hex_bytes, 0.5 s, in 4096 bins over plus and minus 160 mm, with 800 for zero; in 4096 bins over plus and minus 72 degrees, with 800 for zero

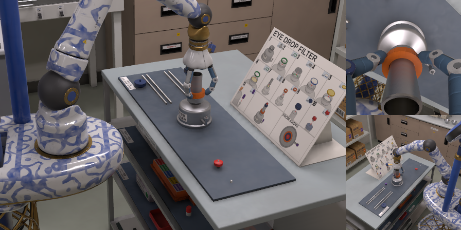R 94 830 1637, 0 100 0, 47 0 -88, 54, tips 0 -36 146, 29 16 146, -31 17 147. Base. Camera 949, 1 49 87, 100 -2 0

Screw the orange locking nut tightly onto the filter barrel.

8058098038007FFEAABAD80080080080F80A7FF8008008008017FC7FF
